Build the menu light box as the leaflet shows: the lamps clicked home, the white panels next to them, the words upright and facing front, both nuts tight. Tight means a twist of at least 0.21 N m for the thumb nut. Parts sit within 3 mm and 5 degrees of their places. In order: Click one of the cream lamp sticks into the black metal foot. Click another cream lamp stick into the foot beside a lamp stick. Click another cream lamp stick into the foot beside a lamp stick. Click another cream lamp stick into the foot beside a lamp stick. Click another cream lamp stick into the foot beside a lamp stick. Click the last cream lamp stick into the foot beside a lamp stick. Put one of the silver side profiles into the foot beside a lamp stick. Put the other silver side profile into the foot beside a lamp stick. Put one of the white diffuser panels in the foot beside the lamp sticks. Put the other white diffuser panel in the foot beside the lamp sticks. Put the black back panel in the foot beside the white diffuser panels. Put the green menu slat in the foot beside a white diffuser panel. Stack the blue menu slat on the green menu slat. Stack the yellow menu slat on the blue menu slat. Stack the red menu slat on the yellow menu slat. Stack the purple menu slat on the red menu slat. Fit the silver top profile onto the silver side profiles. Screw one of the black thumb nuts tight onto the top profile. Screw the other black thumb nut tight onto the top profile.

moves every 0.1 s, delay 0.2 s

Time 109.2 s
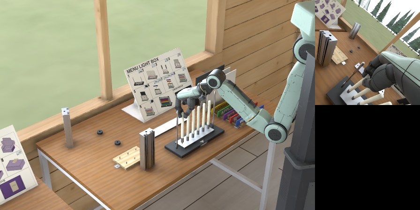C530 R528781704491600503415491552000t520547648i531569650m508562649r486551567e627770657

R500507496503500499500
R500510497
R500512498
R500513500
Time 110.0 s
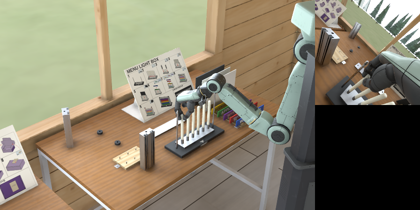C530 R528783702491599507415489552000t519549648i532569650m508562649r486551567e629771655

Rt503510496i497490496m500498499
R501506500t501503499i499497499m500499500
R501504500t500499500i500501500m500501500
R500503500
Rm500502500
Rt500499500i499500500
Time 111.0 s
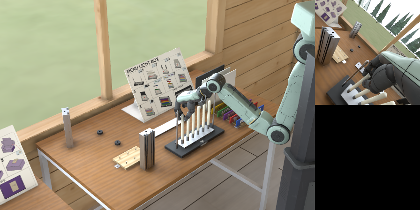C530 R528784702492599506415490552009t519543648i531574650m507568649r486551568e629771655

Ri500503500m500505500r500499507
R500498500i500499500m500499500r500499506
R500491500t501496500i500501500m500502500r500499505
R500484500t501493500i500505500m500506500
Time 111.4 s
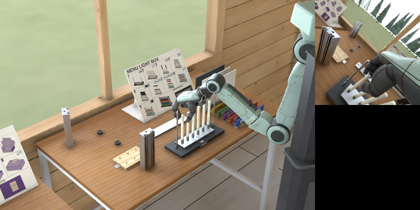C530 R528784702492599506415490552028t519533649i531580650m508580650r486549577e629771655

R500481500t500490500i500509500m500509500
R499482499500498500500t500489500i500511500m500510500
R497482496500495500500t500489500i500511500m500511500
R494481492500491500500t500489500i500511500m500511500
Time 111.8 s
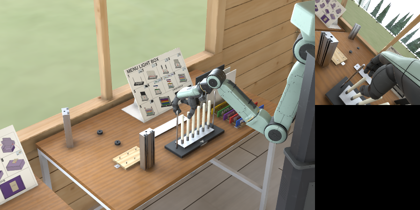C530 R528776702492599506415490551047t519523649i531589650m508589650r486549580e626770657

R487478486500487500500t500489500i500510500m500511500
R482477481499484499500t500489500i500510500m500510500
R478478478499482499500t500492500i500508500m500508500
R476482477499481500500
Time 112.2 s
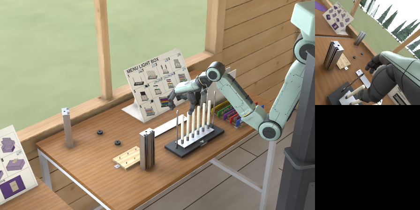C530 R523767696491599505407490534075t519509649i531603650m508603650r486549580e618768660

R474487477499481500500
R473491478499481500500
R473497479499481500500
R472502480499482500500
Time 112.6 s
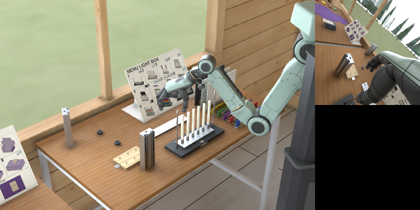C530 R511761686491600502401491506084t519505649i531608650m508608650r486549580e606764664

R472505482499482500500
R473508483500481500500
R475510485500481500500
R477511486499482501500
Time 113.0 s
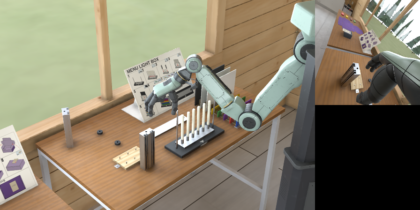C530 R498763677492600499404492474084t519505649i531608650m508608650r486549580e597759666

R479512488499482501500
R481512489499481500500
R484510490499482500500
R487508492500483500500
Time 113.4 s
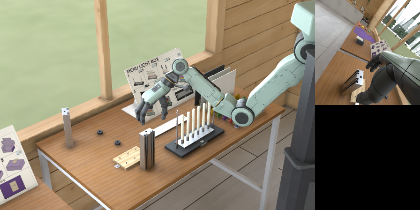C530 R490768672493600496413492451084t519505649i531608650m508608650r486549580e589754668

R492506495500486500500
R495505497499489501500
R498507498499493501500
R500508500
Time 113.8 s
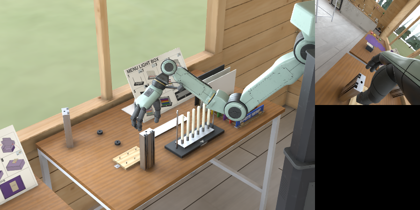C530 R485771669494600494427492432084t519505649i531608650m508608650r486549580e583749670

hold
hold
R500501500i500499500
R500508500t500504500i500496500m500496500
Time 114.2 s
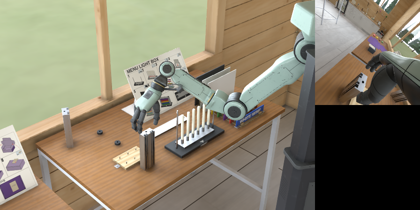C530 R486773669494600494428491431084t519505649i531608650m508608650r486549580e583749670

R500515499501500499500i500495500m500495500
R499523499t500504500i500495500m500495500
R499527500t500504500i500495500m500495500
R501524500t500504500i500495500m500495500
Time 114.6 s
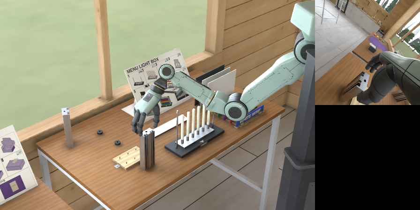C530 R485779668495600495428493431075t519509649i531603650m508603650r486549580e584750669

R501516500t500504500i500495500m500495500
R500507500500500501500t500504500i500495500m500495500
Rt500504500i500495500m500495500
Rt500504500i500495500m500495500
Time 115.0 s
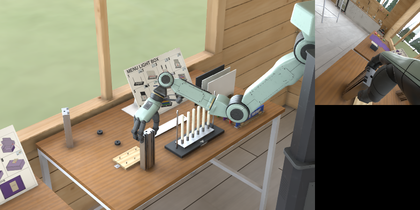C530 R485787668495600495428493431065t519513649i531597650m508597650r486549580e586752669

Rt500501500i500499500m500499500
Rt501514499i499494500m500495499r500500498
Rt502528495i499488498m500489497r500500496
Rt503536492i499483497m500483495
Ri499482497r500500497
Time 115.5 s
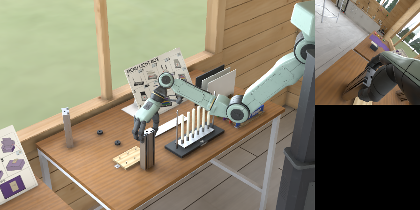C530 R485787668494600495428492431059t520517649i531595650m508595650r486549578e586752669

Rt502536492i498479497m499480495r500500497
Rr500500497
R500498500r500501497
R500493500i498481496r500501497
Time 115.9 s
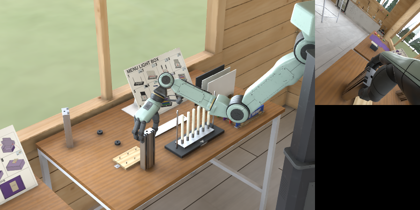C530 R485787668494600495428492431058t519517649i531594650m508594650r486549573e586752669

R500487501
R502483503500503500500m499482495r500501497
R505481508500506500500
R511477518500510500500
